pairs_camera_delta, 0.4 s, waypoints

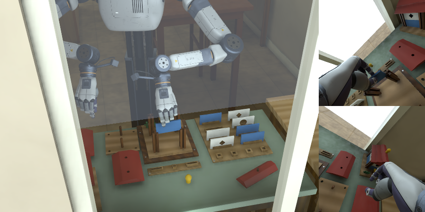R -252 24 1488, 4 82 58, -7 58 -81, 11, tips 15 28 125, 15 65 125, 6 43 74, -10 40 66, -21 39 59. L 17 63 1497, 11 83 54, -8 -54 84, 0, tips 18 -41 124, 17 -58 124, 6 -44 74, -10 -40 66, -22 -39 59. Base. Camera 1066, -4 -82 -57

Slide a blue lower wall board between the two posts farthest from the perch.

R: position x=+0 y=+0 z=+0 grip=+1 thumb thumb_x=+0 thumb_y=+0 thumb_z=+0 index index_x=+0 index_y=+0 index_z=+0 middle middle_x=+0 middle_y=+0 middle_z=+0 ring ring_x=+0 ring_y=+0 ring_z=+0 little little_x=+0 little_y=+0 little_z=-1 | L: position x=+3 y=+31 z=+23 rotation rx=-0.3 ry=-0.6 rz=+0.9 thumb thumb_x=+1 thumb_y=-5 thumb_z=-2 index index_x=+1 index_y=+4 index_z=-1 middle middle_x=+0 middle_y=+0 middle_z=+0 ring ring_x=+0 ring_y=+0 ring_z=+0 little little_x=+1 little_y=+0 little_z=+0 | base forward=+0 left=+0 turn_left=+0.0
